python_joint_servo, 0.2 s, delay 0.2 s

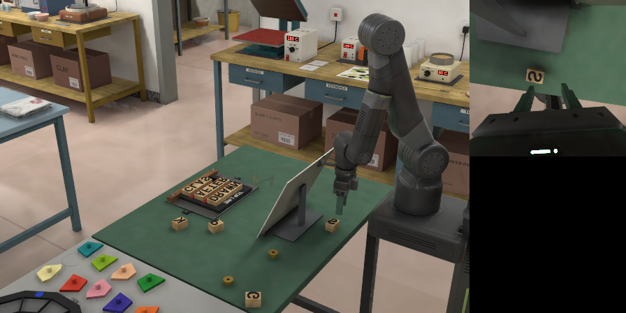R joints -49 31 135 -7 12 41, 265 130 74, 4 1 -100, 25 -97 0, 54. Torso joints 533. Base. Camera -400 1598 1024, 54 -72 -43, -81 -59 -2
arm.servo_j([-0.856, 0.547, 2.357, -0.118, 0.207, 0.718])
arm.gripper.move(0.054)
torso.move(0.533)
base.move(0.000, 0.000, 0.000)

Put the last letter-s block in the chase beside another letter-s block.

arm.servo_j([-0.898, 0.620, 2.250, -0.003, 0.271, 0.936])
